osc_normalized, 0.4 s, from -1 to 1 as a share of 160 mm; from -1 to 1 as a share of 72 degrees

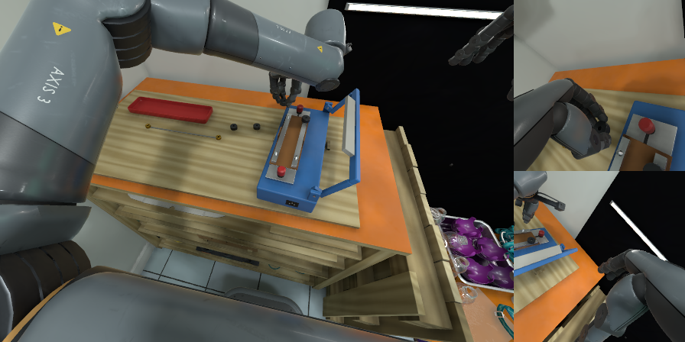R 522 -304 320, 0 0 -100, 97 26 0, 96, tips 17 -13 122, 29 106 123, 6 107 125, -18 107 121. L 659 34 141, 0 0 -100, -68 -73 0, 15, tips 16 -30 123, 25 -62 125, 6 -62 124, -13 -42 57. Base. Camera 123 14 482, 59 12 -80, 19 -98 0

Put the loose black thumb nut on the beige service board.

[0.000, 0.000, 0.000, 0.000, 0.000, 0.000, -1.00, 0.000, 0.000, 0.000, 0.000, 0.000, 0.000, 0.000, 0.000, 0.000, 0.000, 0.000, 0.000, 0.186, 0.192, -0.029, -0.001, -0.001, -0.518, 0.99, 0.000, 0.000, 0.000, 0.000, 0.000, 0.000, 0.000, 0.000, 0.000, 0.000, 0.000, 0.000, 0.000, 0.000, 0.000]
